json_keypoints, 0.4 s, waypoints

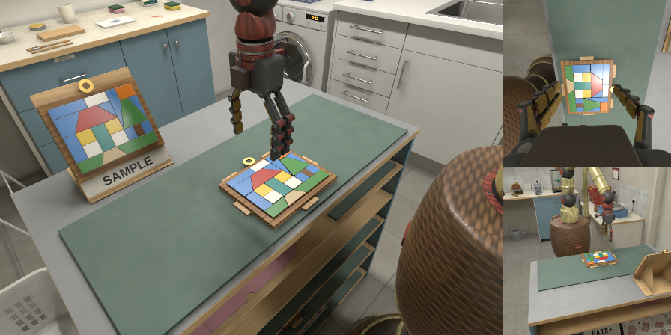R 516 99 175, 0 1 -100, 98 -20 0, 110. Camera 205 543 545, 46 -62 -63, -82 -57 -4
{"arm": {"points": [516.4, 98.2, 295.0, 452.9, 111.9, 175.1, 579.9, 85.9, 174.9]}}

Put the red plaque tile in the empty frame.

{"done": true}
